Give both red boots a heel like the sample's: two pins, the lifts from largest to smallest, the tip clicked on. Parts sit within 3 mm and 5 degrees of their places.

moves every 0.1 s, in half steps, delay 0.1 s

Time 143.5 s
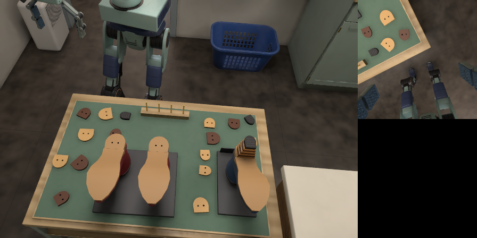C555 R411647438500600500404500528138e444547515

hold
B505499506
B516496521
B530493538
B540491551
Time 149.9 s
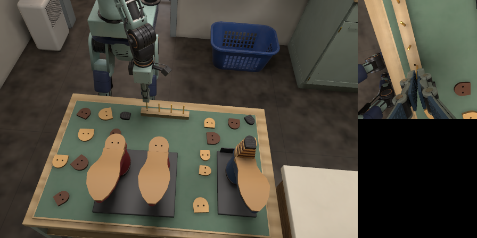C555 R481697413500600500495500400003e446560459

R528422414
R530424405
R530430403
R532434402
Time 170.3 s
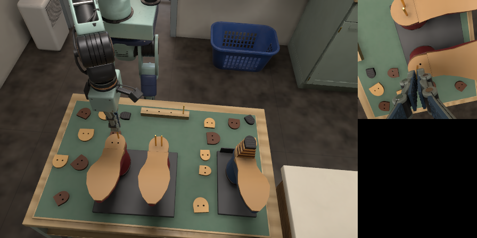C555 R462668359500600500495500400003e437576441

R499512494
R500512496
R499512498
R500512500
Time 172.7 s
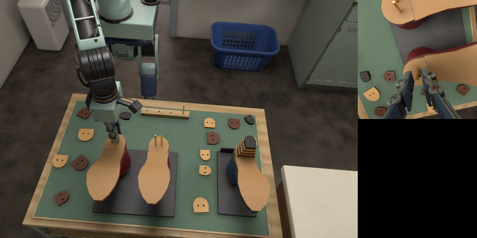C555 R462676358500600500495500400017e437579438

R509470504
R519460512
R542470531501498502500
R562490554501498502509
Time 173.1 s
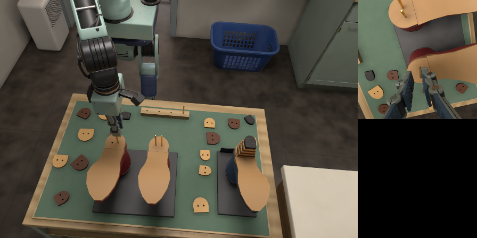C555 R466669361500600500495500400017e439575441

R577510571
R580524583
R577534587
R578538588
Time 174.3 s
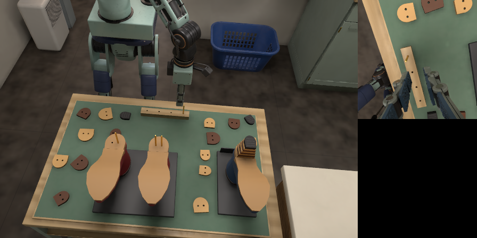C555 R515697412499600500495500400026e464568452

R517536518
R507522508
R502510503
hold
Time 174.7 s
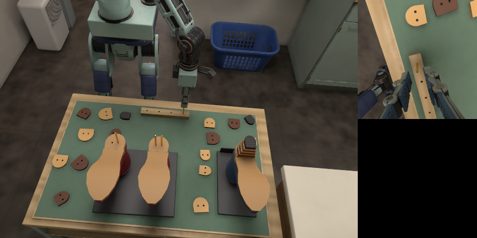C555 R517703415500600500495500400026e467570451

hold
hold
R499510498500500500496
R500520500
R502528499
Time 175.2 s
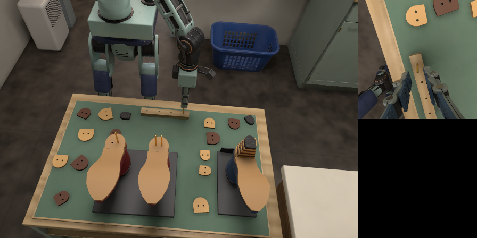C555 R517704415500600500495500400024e467571450

R502530499
R500524500
R500518500
R500510500
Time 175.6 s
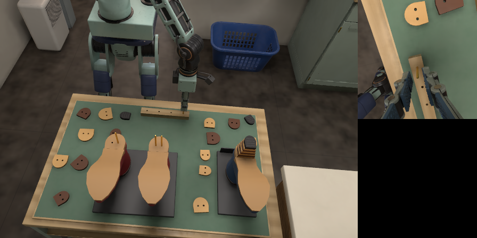C555 R517710415500600500495500400022e469574448

R500506500
hold
hold
R500500500502500499478
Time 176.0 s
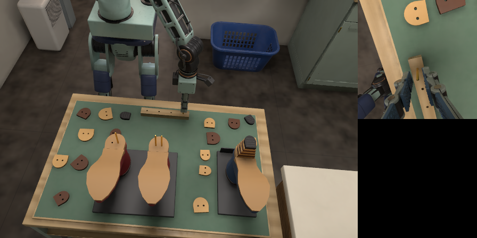C555 R517711415500600500495500400022e470574447

hold
hold
hold
hold
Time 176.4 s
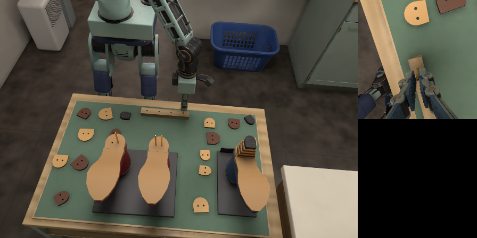C555 R517711415500600500495500400004e469575447

hold
hold
hold
hold
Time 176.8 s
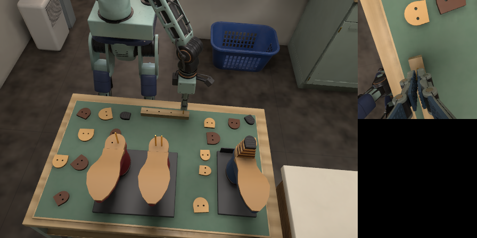C555 R517711415500600500495500400003e469575447

hold
R500492500
R500482500
R499466498
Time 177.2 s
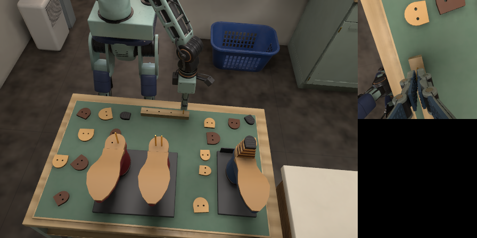C555 R517710415500600500495500400003e469574447

R494450494
R475440478
R455438459
R437436445
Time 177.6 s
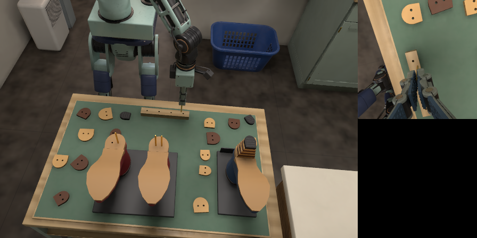C555 R512697410500600500495500400003e461568451

R424436436
R420436431499500503500
R420438429
R418440425
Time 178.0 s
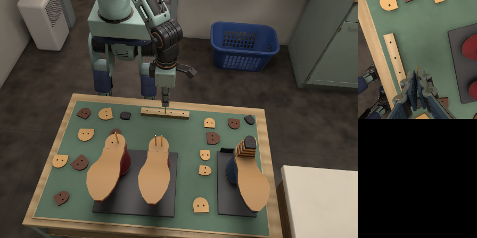C555 R494682395500600500495500400003e450564453

R418442425
R417442426
R417444426
R417448426
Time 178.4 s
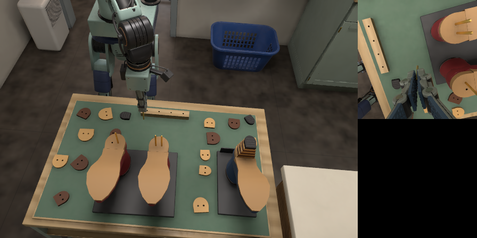C555 R476669379500600500495500400003e442565452

R420452429
R431456432
R447468443
R467488457
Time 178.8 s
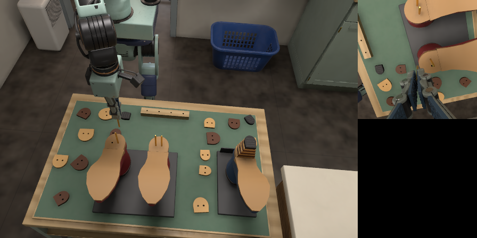C555 R461660364500600500495500400003e437570446

R480504470500500500500
R492526486
R498538497
R502534499
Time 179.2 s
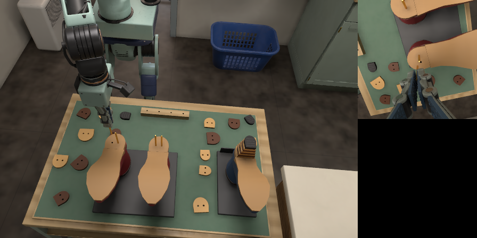C555 R458665360500600501495501400003e436574443

R502524499
R500514500
hold
hold
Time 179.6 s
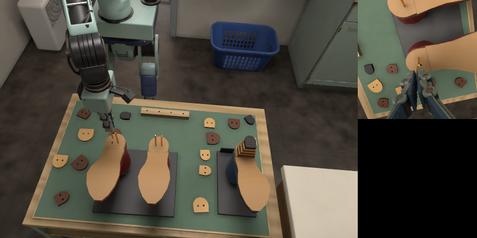C555 R458668360500600500495500400003e436575442

hold
R498502497
R498506492
R497510490
R498510492
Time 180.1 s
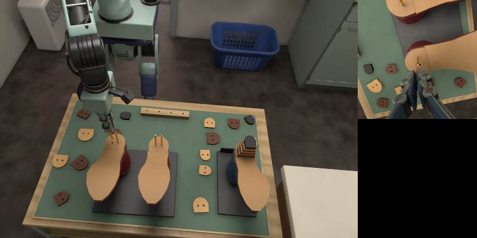C555 R458669359500600501495501400003e436576441

R498508497
R499508498
R500510500
R500510500
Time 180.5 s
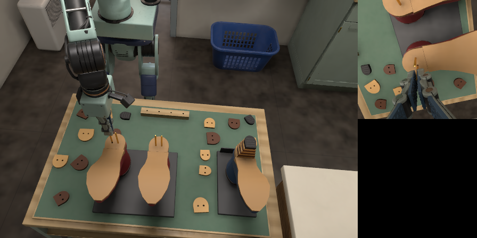C555 R457671358500600500495500400003e436577440

R500512500
R500512500e492504498
hold
hold
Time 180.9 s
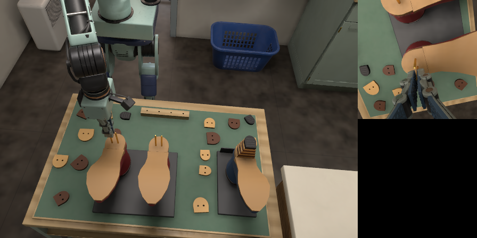C555 R457673358500600500495500400003e435578439

hold
hold
R500504500
R500510500
R500510500
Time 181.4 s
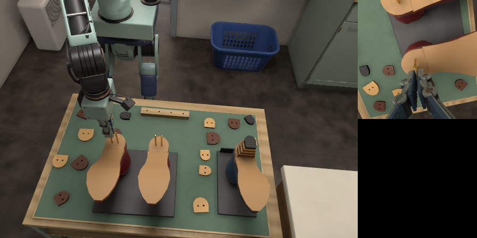C555 R457674358500600500495500400003e435578439

R500508500
hold
R500504500499502498511
hold
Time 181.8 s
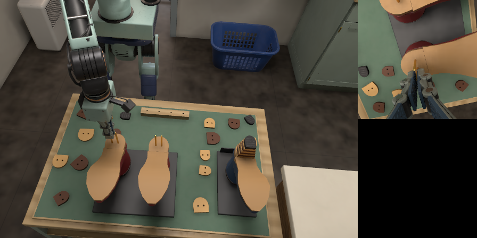C555 R457675358500600500495500400003e435578439

R500502500500500500500
hold
hold
hold
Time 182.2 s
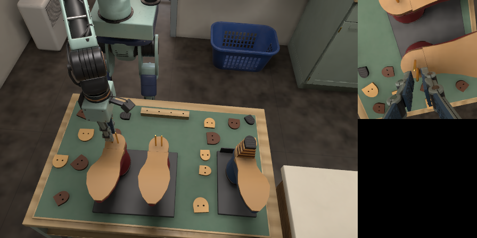C555 R457676358500600500495500400017e435578439

hold
hold
R500494500
R500486500
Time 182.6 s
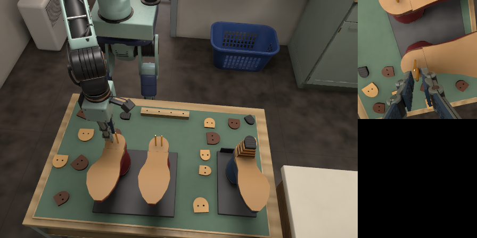C555 R457676358500600500495500400017e435578439

R495474508
R488464519
R477468544
R467482569500496500540
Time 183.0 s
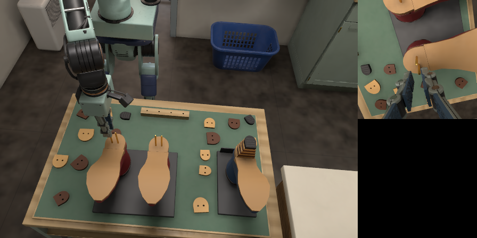C555 R455669361500600500495500400017e433572445

R461506586500492500540
R463532594501488502540
R468554596503484501540
R473566591502482499535
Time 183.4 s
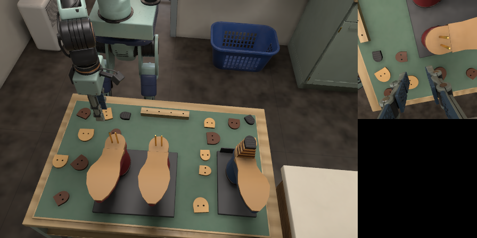C555 R448673381500600499502499400048e429562458

R474576585502482499500
R476580582503482501500
R479586578501484502500
R482586571500486500500
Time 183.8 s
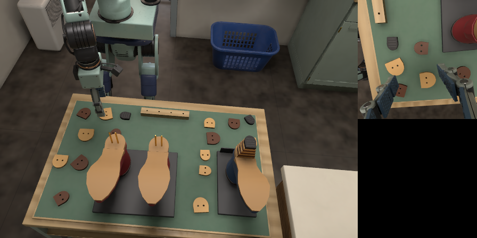C555 R442690400500600500516500401076e426560462

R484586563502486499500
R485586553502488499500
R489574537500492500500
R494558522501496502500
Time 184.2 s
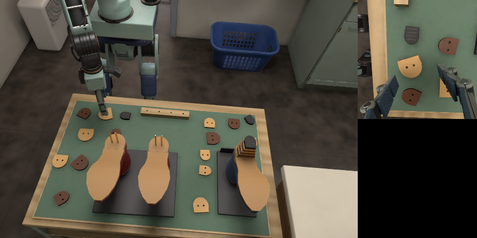C555 R439709413501600500525500403076e424565455

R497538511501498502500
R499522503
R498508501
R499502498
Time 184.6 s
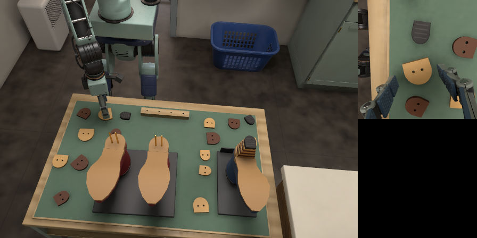C555 R438717415500600500526500404076e425568451

hold
hold
R494500485
R485504471
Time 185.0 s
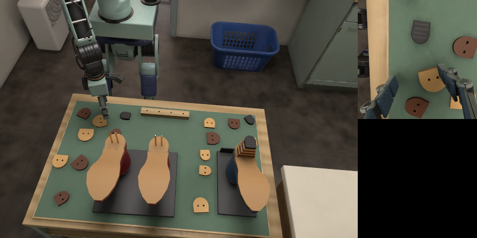C555 R438717413500600500526500403076e425568451

R482508466
R483512468500498500500
R487516475
R492522486
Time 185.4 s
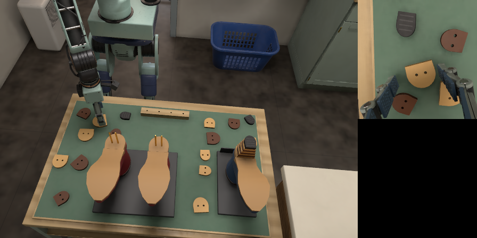C555 R434719407500600500527500404076e421573447

R497526495
R501528497
R502528499
R500522500
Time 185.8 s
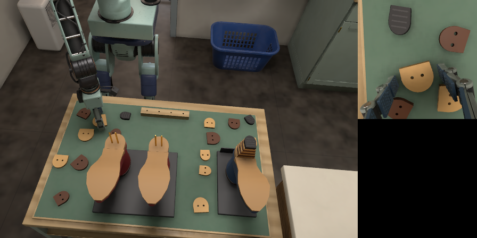C555 R434726406500600500527500404076e422577443

R500512500
R499512503500500500490
R499512503500500500490
R498514501500500500490
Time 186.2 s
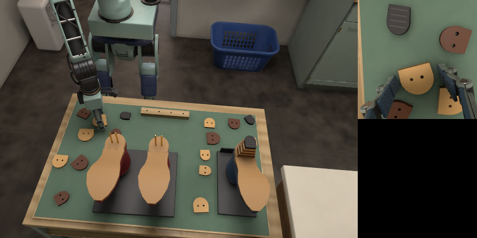C555 R434726406500600500527500404072e421577443

R499514498500500500475
R500516500
R500516500
hold
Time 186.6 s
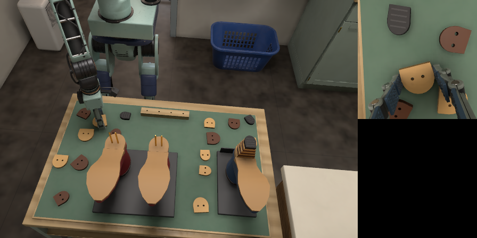C555 R434725406500600500527500404059e421577443

hold
hold
hold
R498510501
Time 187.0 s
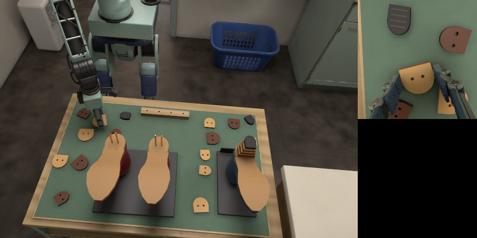C555 R434725406500600500527500404058e421577443

R500500500500502500500
R502474496500506500500
R506442490500512500500
R511416475500528500500
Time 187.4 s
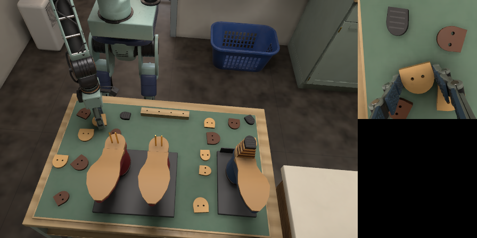C555 R434719405500600500522500403058e422573447

R519404458500544500500
R527400447502554499500
R529398439502560499500
R529400436499564498500
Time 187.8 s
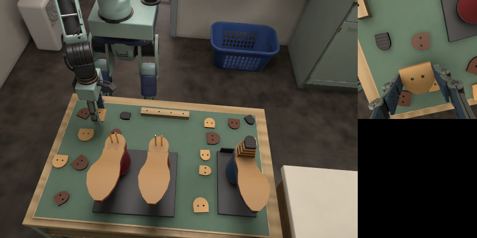C555 R439697394500600500484500401058e427565454

R532402432499568498500
R532404429500572500500
R533410427500574500500
R536418420500578500500
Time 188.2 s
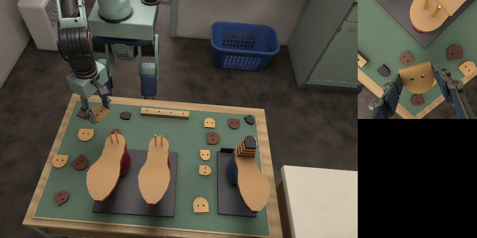C555 R446676378501600500435500424058e435563455

R538426415500580500500
R541448408498582501500
R542470410498580501500
R536496423500568500500
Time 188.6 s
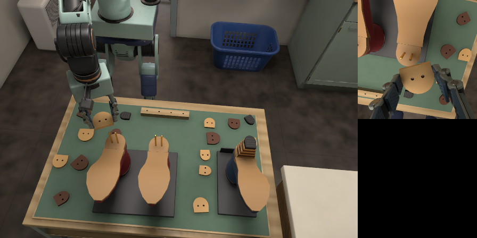C555 R455663359500600500403500476058e443572444

R528512437500552500500
R516520460498532501500
R509516480498516501500
R503508493
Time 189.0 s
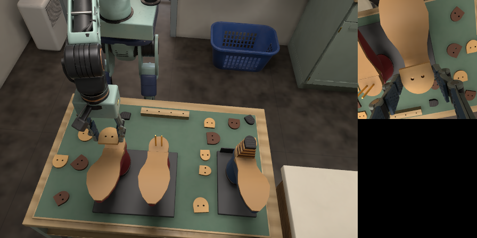C555 R459666350499600500400499504058e448582436

R501504497499502498500
hold
hold
R500502512
